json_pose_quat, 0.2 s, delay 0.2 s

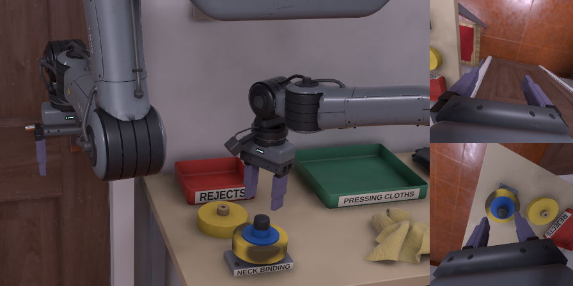R 175 -83 160, 0 0 -100, 84 55 0, 54. L 265 277 219, 0 0 -100, 0 100 0, 94. Base. Camera -936 373 819, 87 -27 -42, -28 -96 5
{"right": {"position": [0.175, -0.083, 0.160], "rotation": [0.000, 0.475, 0.880, -0.001], "gripper": 0.054}, "left": {"position": [0.265, 0.277, 0.219], "rotation": [0.000, 0.000, 1.000, 0.000], "gripper": 0.094}, "base": [0.000, 0.000, 0.000]}

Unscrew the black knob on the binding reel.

{"right": {"position": [0.180, -0.084, 0.116], "gripper": 0.014}}
